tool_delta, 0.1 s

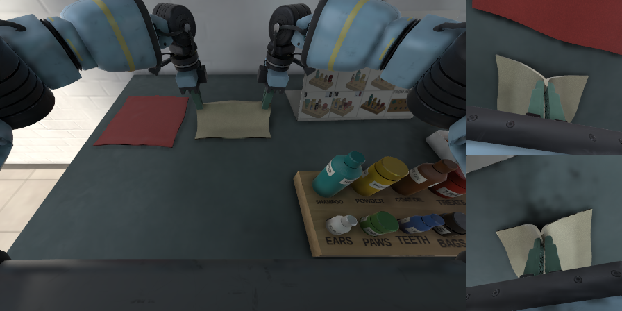R 106 322 440, -10 100 0, 0 0 -100, 5. L -112 321 437, 9 100 0, -1 0 100, 5. Base. Head 0 54. Camera 386, 0 81 58, 100 0 0

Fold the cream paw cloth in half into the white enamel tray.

R497501472500500500499 L498500473500500500499 B500500500
